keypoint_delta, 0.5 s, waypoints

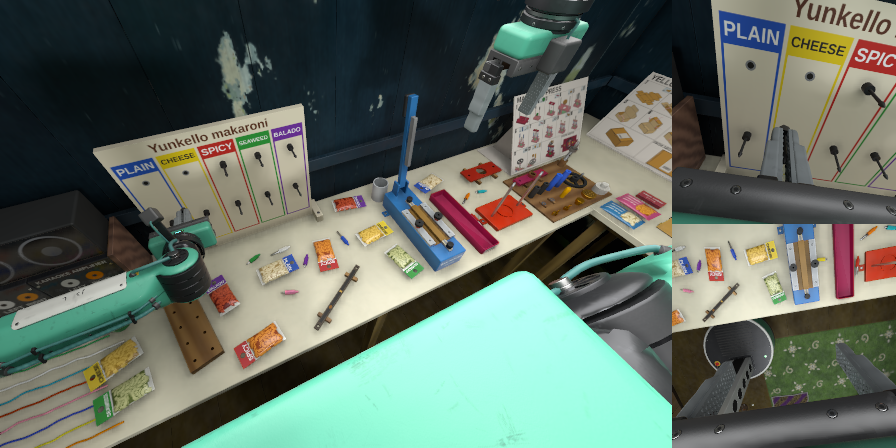R 268 227 415, 0 100 0, 90 0 44, 110. L -339 475 408, -42 27 87, 90 0 43, 4. Base. Camera 746, 1 78 63, 100 -1 0

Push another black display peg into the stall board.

R500500500499501500499501500 L510500542492438506500438510
